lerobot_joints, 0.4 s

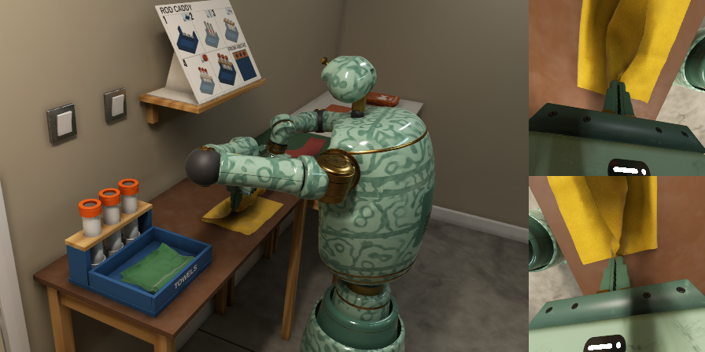R joints 83 39 -77 130 -145 111 142, 414 -103 67, 15 15 -98, 99 -3 15, 2. L joints 111 39 -106 128 104 -82 22, 426 106 71, 15 -14 -98, -99 2 -16, 2. Torso joints 244. Base. Camera -193 1317 805, 36 -83 -42, -90 -43 7
{"right_j1.pos": 83.5, "right_j2.pos": 39.2, "right_j3.pos": -76.6, "right_j4.pos": 129.6, "right_j5.pos": -144.8, "right_j6.pos": 111.3, "right_j7.pos": 141.6, "right_grip.pos": 2, "left_j1.pos": 111.3, "left_j2.pos": 38.9, "left_j3.pos": -105.8, "left_j4.pos": 127.6, "left_j5.pos": 104.2, "left_j6.pos": -82.1, "left_j7.pos": 21.9, "left_grip.pos": 2, "t1.pos": 243.8, "forward.pos": 0.0, "left.pos": 0.0, "turn_left.pos": 0.0}

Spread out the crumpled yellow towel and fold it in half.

{"right_j1.pos": 80.4, "right_j2.pos": 38.4, "right_j3.pos": -77.5, "right_j4.pos": 131.2, "right_j5.pos": -144.3, "right_j6.pos": 111.5, "right_j7.pos": 143.2, "right_grip.pos": 0, "left_j1.pos": 108.9, "left_j2.pos": 40.0, "left_j3.pos": -107.6, "left_j4.pos": 131.2, "left_j5.pos": 102.4, "left_j6.pos": -81.2, "left_j7.pos": 24.7, "left_grip.pos": 1, "t1.pos": 243.8, "forward.pos": 0.0, "left.pos": 0.0, "turn_left.pos": 0.0}
